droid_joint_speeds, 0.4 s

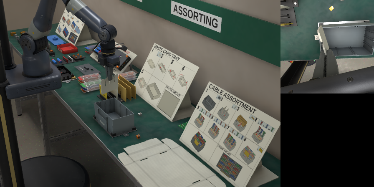R joints 57 35 88 1 58 -72, 308 -375 220, 1 2 -100, 25 -97 -1, 2. Torso joints 581. Base. Camera -443 -1992 1000, 45 78 -44, 87 -50 0

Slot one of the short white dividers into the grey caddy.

[0.14, 0.25, -0.12, -0.02, -0.15, 0.40, 1.00, 0.000, 0.000, 0.000, 0.000]
